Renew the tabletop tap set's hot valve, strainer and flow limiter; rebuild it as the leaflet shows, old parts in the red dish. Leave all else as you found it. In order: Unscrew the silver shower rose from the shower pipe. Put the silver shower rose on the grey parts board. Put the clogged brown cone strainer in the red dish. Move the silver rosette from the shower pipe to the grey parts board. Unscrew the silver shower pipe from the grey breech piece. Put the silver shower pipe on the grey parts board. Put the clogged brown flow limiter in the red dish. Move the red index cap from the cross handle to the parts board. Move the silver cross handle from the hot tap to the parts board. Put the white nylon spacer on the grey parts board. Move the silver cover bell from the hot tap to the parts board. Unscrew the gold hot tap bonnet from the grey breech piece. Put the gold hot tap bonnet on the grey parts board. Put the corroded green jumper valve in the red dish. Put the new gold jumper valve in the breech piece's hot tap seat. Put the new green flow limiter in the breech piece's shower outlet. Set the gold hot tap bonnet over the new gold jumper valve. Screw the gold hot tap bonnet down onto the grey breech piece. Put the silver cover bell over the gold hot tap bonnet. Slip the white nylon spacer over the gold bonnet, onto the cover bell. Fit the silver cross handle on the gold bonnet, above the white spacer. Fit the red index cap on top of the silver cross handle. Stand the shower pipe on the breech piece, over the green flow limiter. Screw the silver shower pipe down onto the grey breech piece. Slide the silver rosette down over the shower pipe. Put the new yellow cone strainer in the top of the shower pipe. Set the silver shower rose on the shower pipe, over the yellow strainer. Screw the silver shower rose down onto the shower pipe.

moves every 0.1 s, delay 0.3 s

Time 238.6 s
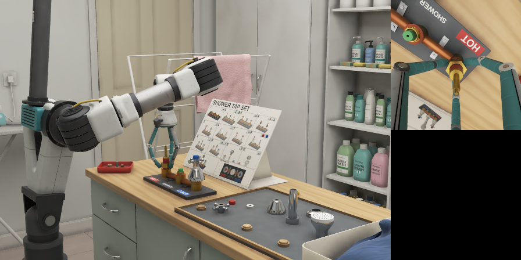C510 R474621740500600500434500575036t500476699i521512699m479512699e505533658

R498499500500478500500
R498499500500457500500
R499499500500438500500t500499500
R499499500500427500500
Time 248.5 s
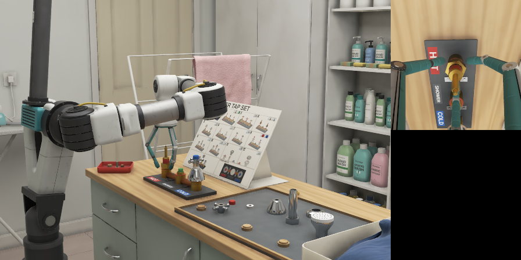C510 R474621740500600500600500503047t500470699i526515699m474515699e510551659

R499499500500437500500t500504500i496498500m504497500
R499499500500455500500
R499499500500475500500t500504500i496497500m504498500
R499499500500488500500t500504500i496497500m504498500
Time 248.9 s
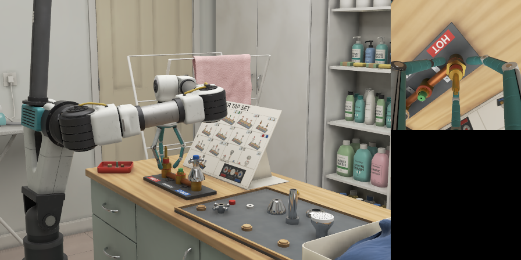C510 R474621740500600500554500584045t500471699i525515699m475515699e510554659

Rt500504500i496498500m504498500
R498499500t500504500i500501500m504498500
Rt500499500i499499500m500499500
Rt500508497i488492496m511494496
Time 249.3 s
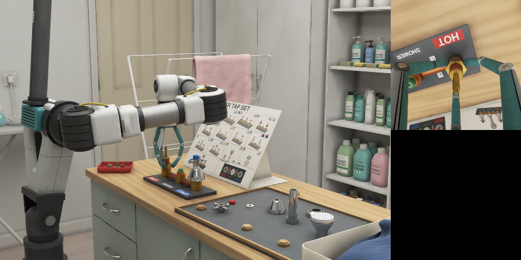C510 R474621740500600500527500596034t500477699i521512700m481511699e510555659

Rt500515495i479487492m519489492
Rt500516495i479488492m521488492
hold
R498499500
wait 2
R498499500500515500500e500495498
R498499500500531500500
R498499500500551500500
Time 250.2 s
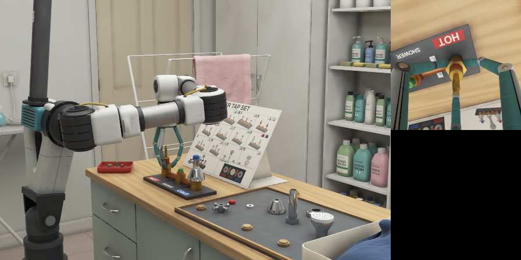C510 R474621740500600500527500596030t500479698i519511699m482510699e510555659

R498499501500565500500
R498499501500574500500
R498499501500579500500
R498499501500580500500
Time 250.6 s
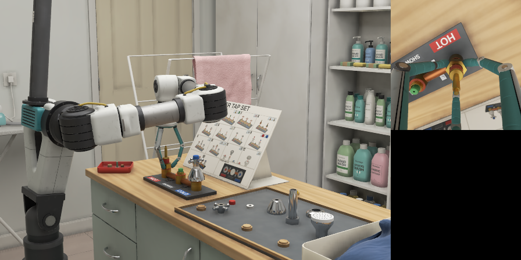C510 R474621740500600500550500587030t500479698i519511699m483511699e510553659

R498499501500581500500t500517495i476487491m522486491e499492499
R499499501500580500500t500519494i474486489m525484489
R499499501499581500500t500521493i471484488m528483488
R499499501500581500500t500514496i480489493m520488493
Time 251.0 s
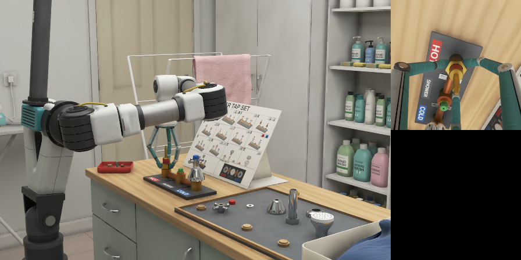C510 R474622740500600500594500534030t500479698i519511699m482511699e510552659

R499499501500581500500
R499499500500580500500t500515496i479488492m522488492e499490497
R499499500500580500500t500518495i476486491m525486490
R499499500499580500500t500516495i479487492m522487491
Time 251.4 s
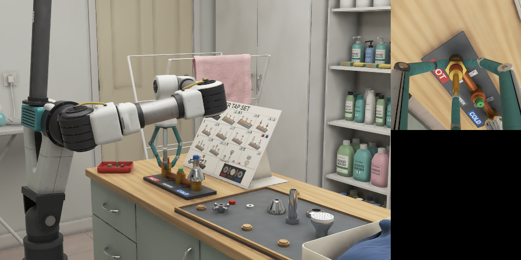C510 R474622740500600500581500441029t500479698i518511699m482510699e509549659

R499499500499581500500t500517495i476486491m525485490
R499499500499581500500t500514496i480489493m520488492
R499499500500581500500
R499499500500581499500e497487499
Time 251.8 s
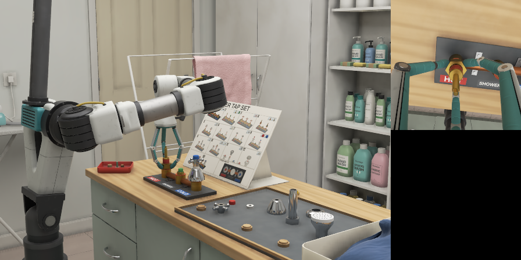C510 R474622740500600500508500400029t500479698i518511699m482510699e509546658

R499499500500581499500
R499499500500580500500m521488492
R499499500500580500500t500516495i477486491m524487491
R499499500500580500500t500515496i479487492m522487492
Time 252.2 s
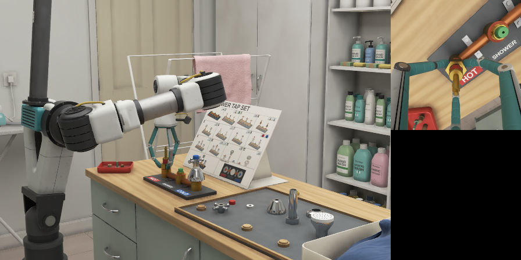C510 R474622740500600500429500429030t500479698i518511699m482510699e508543658

R498499500499579500500t500514496i480488492m520488492e496487500
R499499500500572500500
R499499500500561500500t500511497i483491494m517490494
R498499499500541500500t500504499i494497498m506497498
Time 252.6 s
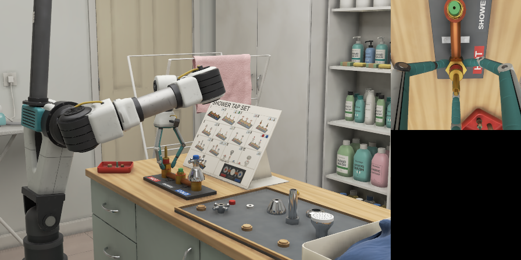C510 R474622740500600500400500497029t500479698i519511699m482511699e507539658

Rt500499500i501500500m499500500
Rt500499500i501500500m499501500
R498499500t500498500i501501500m499500500
Rt500498500i502501500m499500500
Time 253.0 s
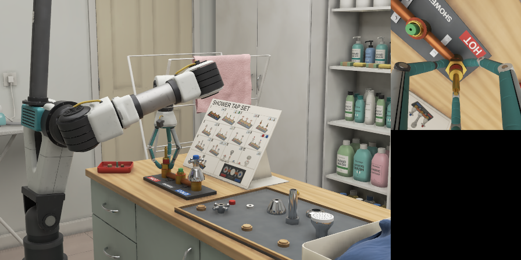C510 R474622740500600500428500570030t500479698i519511699m482511699e506535658

Rt500495500i505503500m495503500
Rm494503500
Rt500496501
R499499500500497500500
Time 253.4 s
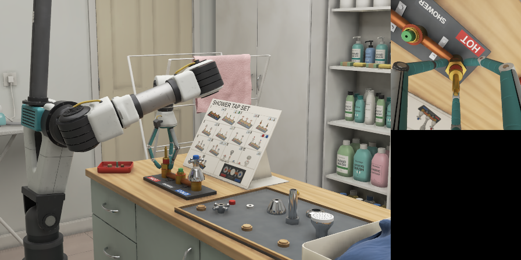C510 R474622740500600500434500575035t500476698i521512699m480512699e506535658

R499499500500480500500i501500500
R499499500500459500500
R499499500500440500500
R499499500500430500500e504511500
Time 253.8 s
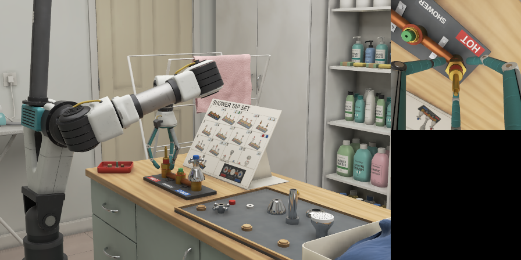C510 R474622740500600500433500575046t500471699i525515699m474515699e506535658

R498499500500425500500
R498499501500424500500
R498499501500423500500
R499499500500423500500
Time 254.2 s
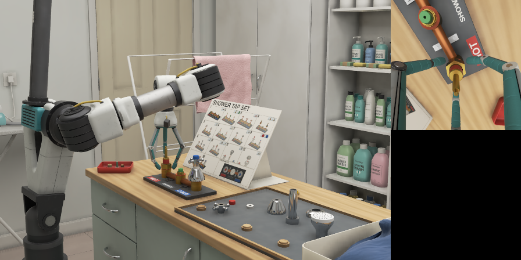C510 R474622740500600500405500532047t500470699i526515699m474515699e507538658

R499499500501422500500
R499499500501422500500
R498499500501422500500e503512500
R499499500500422499500
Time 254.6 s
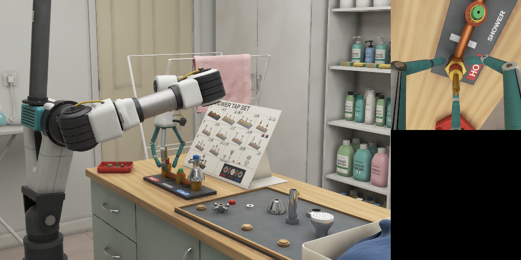C510 R474622740500600500412499452047t500470699i526515699m474515699e508542659

R498499500500422499500
R498499500500422500500
R498499500500423500500e502508499
R499499500500423500500
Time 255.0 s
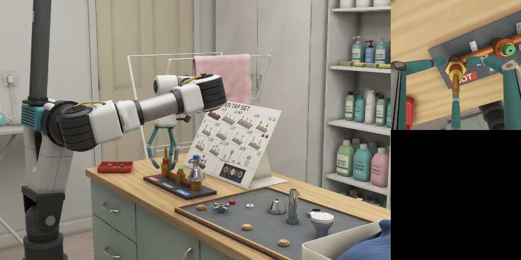C510 R474622740500600500477500403047t500470699i526515699m474515699e509546658

R499499501500423500500
R499499501500422500500
R499499500500422500500
R499499500500425500500t500503500i498499500m502499500
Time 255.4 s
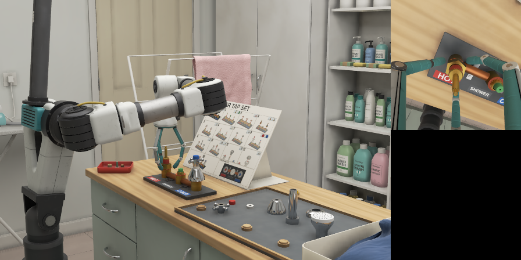C510 R474622740500600500556500417047t500470699i526515699m474515699e509548659

R498499500500439500500t500505500i496498500m504498500
R498499500500457500500t500505500
R498499500500475500500t500505500i496498500m504498500
Rt500505500i496498500m503498500
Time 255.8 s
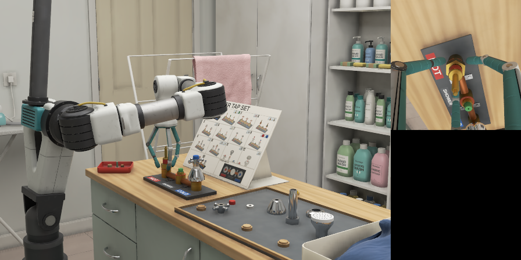C510 R474622740500600500599500486046t500471699i526514699m474515699e510551659

R499499500t500505500m503498500
Rt500499500i496498500m503498500
Ri501500500m499500500
Rt500510497i490494497m510494497
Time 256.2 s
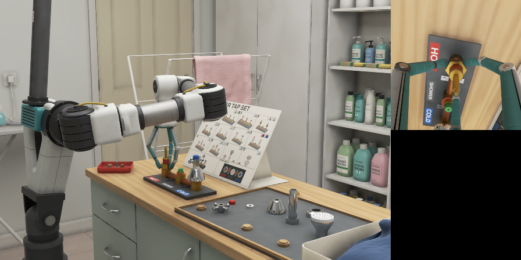C510 R474622740500600500597500524034t500478700i521512699m479512699e510553659

R499499500500503500500t500520494i479488492m521488492e500498499
R499499500500515500500t500526491i470483487m529484488e500496498
R499499500500531500500
R499499500500550500500i471484488
